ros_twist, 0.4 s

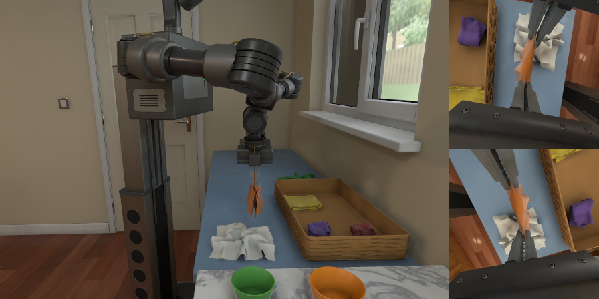R 378 -108 993, -3 14 -99, 98 20 -1, 4. L 357 -8 992, 5 -26 -96, -98 -20 1, 4. Base. Camera 560 -952 1299, -31 92 -22, 95 31 -2

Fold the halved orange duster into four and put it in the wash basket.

right_twist: {linear: {x: 0.000, y: 0.000, z: 0.000}, angular: {x: 0.00, y: 0.00, z: 0.00}}
right_gripper: {position: 0.000}
left_twist: {linear: {x: 0.000, y: 0.000, z: 0.000}, angular: {x: 0.00, y: 0.00, z: 0.00}}
left_gripper: {position: 0.006}
cmd_vel: {linear: {x: 0.097, y: 0.005}, angular: {z: 0.280}}
